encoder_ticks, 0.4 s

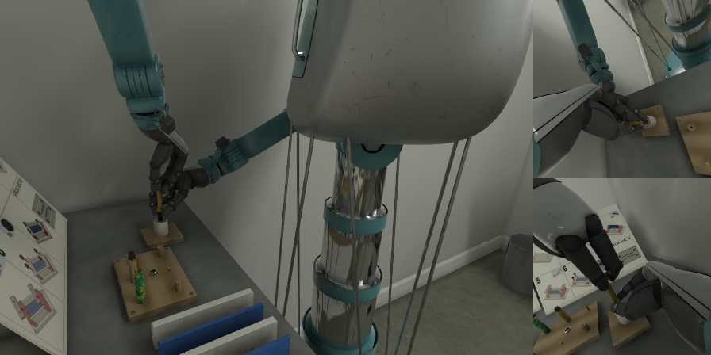R joints 5 1 -25 59 108 -22 -42, 397 30 861, 5 89 -45, 100 -6 0, 0, tips 16 35 124, 16 56 125, 7 45 62. L joints 87 8 -142 86 97 -12 -46, 395 35 918, 33 12 -94, 37 90 25, 0, tips 15 -39 124, 24 -54 126, 6 -49 124. Torso joints 494. Base. Camera 136 626 1157, 7 -94 -33, -100 -9 3
2100,2063,1759,2721,3274,1801,1572,0,16,35,124,16,56,125,7,45,62,3043,2134,437,3028,3149,1917,1528,0,15,-39,124,24,-54,126,6,-49,124,494,0,0,2048

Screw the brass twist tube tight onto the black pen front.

2101,2064,1759,2721,3274,1801,1574,0,17,55,117,20,39,118,7,45,62,2887,2236,718,2937,3249,1598,949,0,16,-47,122,23,-50,124,6,-47,123,493,0,0,2048
